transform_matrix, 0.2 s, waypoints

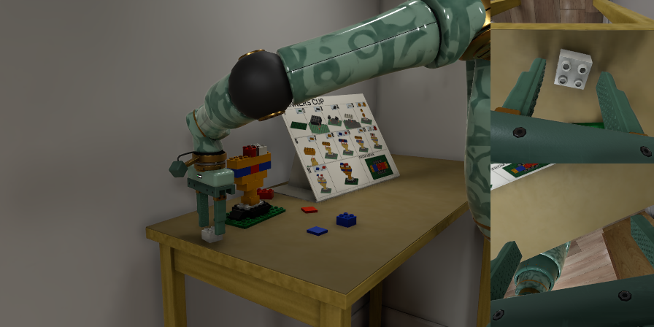R 543 -361 1188, 0 0 -100, 0 -100 0, 110. L 493 426 832, 1 0 -100, 100 1 1, 52. Base. Camera -269 876 1134, 80 -57 -19, -58 -81 -2
right matrix: 1.000 0.000 -0.001 0.543 0.000 -1.000 0.000 -0.361 -0.001 0.000 -1.000 1.188; gripper: 0.110
left matrix: -0.010 1.000 0.008 0.493 1.000 0.010 0.003 0.426 0.003 0.008 -1.000 0.832; gripper: 0.052
base: 0.000 0.000 0.000

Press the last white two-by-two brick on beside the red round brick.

right matrix: 1.000 0.000 -0.001 0.543 0.000 -1.000 0.001 -0.361 -0.001 -0.001 -1.000 1.188
left matrix: -0.010 1.000 0.008 0.493 1.000 0.010 0.003 0.425 0.003 0.009 -1.000 0.822
